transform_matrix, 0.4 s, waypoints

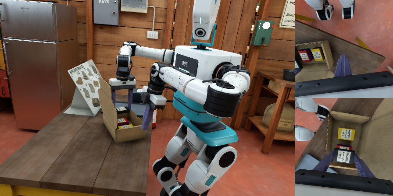R 423 -124 104, 0 0 -100, 99 10 0, 77. L 381 121 121, 15 -9 -98, -10 99 -10, 0. Base. Camera 681 859 541, -36 -87 -34, -93 35 8
right matrix: -0.102 0.995 0.003 0.423 0.995 0.102 0.004 -0.124 0.003 0.003 -1.000 0.104; gripper: 0.077
left matrix: -0.983 -0.103 0.149 0.381 -0.117 0.989 -0.088 0.121 -0.138 -0.104 -0.985 0.121; gripper: 0.000
base: 0.000 0.000 0.000

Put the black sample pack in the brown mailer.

right matrix: -0.111 0.994 -0.001 0.424 0.994 0.111 0.002 -0.125 0.002 -0.001 -1.000 0.057; gripper: 0.067
left matrix: -0.984 -0.103 0.149 0.380 -0.117 0.989 -0.089 0.121 -0.138 -0.105 -0.985 0.121
